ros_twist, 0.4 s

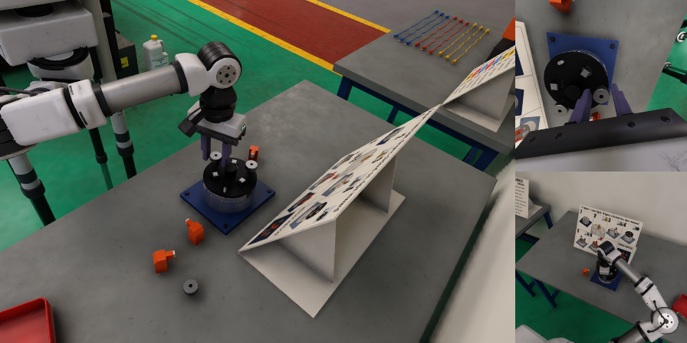R 649 137 943, 1 0 -100, -92 -40 -1, 35. Base. Camera 1065 -232 1467, -44 55 -71, 70 70 12

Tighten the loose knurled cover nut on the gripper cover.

twist: {linear: {x: 0.001, y: 0.000, z: 0.000}, angular: {x: -0.01, y: -0.01, z: 2.24}}
gripper: {position: 0.035}
cmd_vel: {linear: {x: 0.000, y: 0.000}, angular: {z: 0.000}}
